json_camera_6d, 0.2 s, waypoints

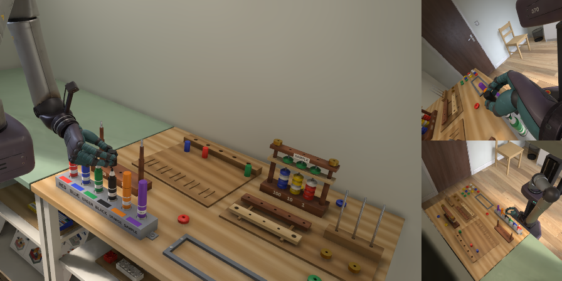R -258 41 919, 87 45 22, 1 43 -90, 15, tips 15 32 124, 24 62 125, 7 63 125, -10 43 56, -22 42 51. Base. Camera 616, 11 -90 -42
{"arm": {"position": [-0.258, 0.041, 0.919], "rotation": [0.500, -0.783, -0.371, 0.008, 0.433, -0.901], "gripper": 0.015, "thumb": [0.015, 0.032, 0.124], "index": [0.024, 0.062, 0.125], "middle": [0.007, 0.063, 0.125], "ring": [-0.010, 0.043, 0.056], "little": [-0.022, 0.042, 0.051]}, "base": [0.000, 0.000, 0.000]}

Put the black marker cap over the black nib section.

{"arm": {"position": [-0.260, 0.047, 0.918], "rotation": [0.498, -0.781, -0.377, -0.023, 0.422, -0.906], "gripper": 0.000, "thumb": [0.017, 0.051, 0.118], "index": [0.022, 0.052, 0.122], "middle": [0.006, 0.053, 0.121], "ring": [-0.011, 0.042, 0.056], "little": [-0.021, 0.042, 0.051]}, "base": [0.000, 0.000, 0.000]}
